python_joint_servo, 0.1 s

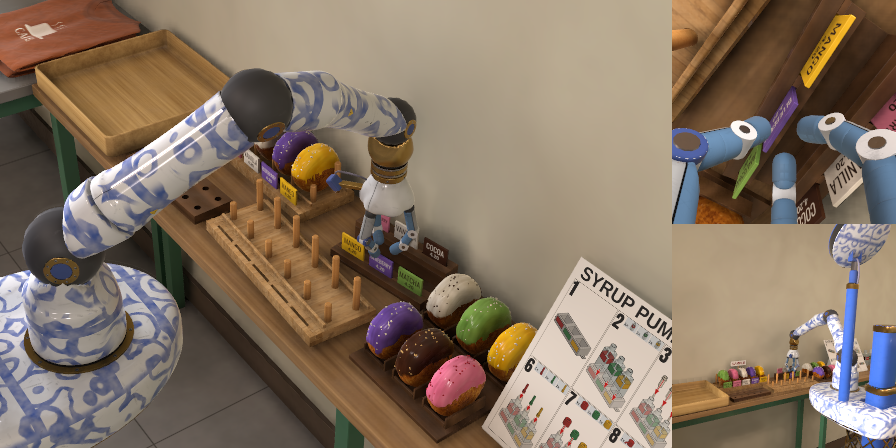R joints 30 48 35 85 -30 57 4, 591 -63 73, 1 1 -100, 99 17 1, 23, tips 0 -19 146, 17 10 146, -17 10 146. Torso joints 509. Base. Camera -319 -1092 1170, 49 62 -61, 80 -60 3
arm.servo_j([0.519, 0.834, 0.619, 1.482, -0.530, 0.992, 0.064])
arm.gripper.move(0.023)
arm.move_thumb(0.000, -0.019, 0.146)
arm.move_index(0.017, 0.010, 0.146)
arm.move_middle(-0.017, 0.010, 0.146)
torso.move(0.509)
base.move(0.000, 0.000, 0.000)

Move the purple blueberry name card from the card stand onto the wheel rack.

arm.servo_j([0.516, 0.844, 0.613, 1.484, -0.535, 0.979, 0.067])
arm.move_index(0.016, 0.009, 0.146)
